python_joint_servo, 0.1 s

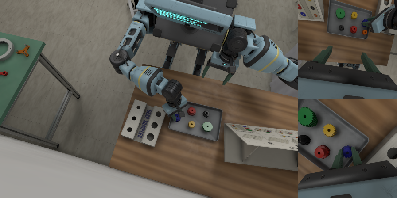R joints 131 8 -78 85 -98 84 24, 574 75 814, 21 27 -94, 80 -60 0, 25. L joints 154 49 -65 131 -68 104 88, 394 181 967, 34 -9 -93, 0 -100 10, 90. Torso joints 196. Base. Camera 887 71 1792, -34 -16 -93, -34 94 -3
right.servo_j([2.281, 0.134, -1.360, 1.484, -1.713, 1.470, 0.413])
right.gripper.move(0.025)
left.servo_j([2.688, 0.852, -1.137, 2.282, -1.190, 1.809, 1.544])
left.gripper.move(0.090)
torso.move(0.196)
base.move(0.000, 0.000, 0.000)

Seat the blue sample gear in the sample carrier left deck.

right.servo_j([2.296, 0.130, -1.350, 1.475, -1.700, 1.483, 0.410])
right.gripper.move(0.000)
left.servo_j([2.671, 0.872, -1.125, 2.268, -1.191, 1.785, 1.531])
left.gripper.move(0.087)
